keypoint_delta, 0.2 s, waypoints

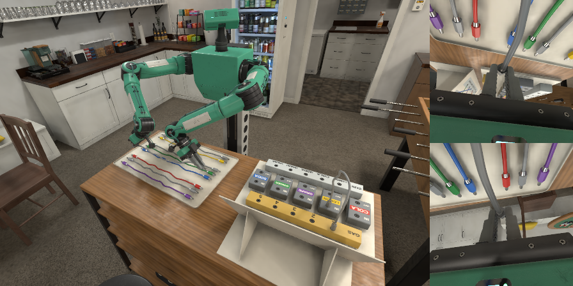R -479 681 992, -54 77 33, -52 0 -86, 14. L -102 678 787, 53 78 -33, 51 1 86, 14. Base. Camera 775, -3 57 82, 100 5 0

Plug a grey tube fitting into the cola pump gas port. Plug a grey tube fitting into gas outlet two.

R488451493519523468534524491 L514452502468521512484522535 B500500500
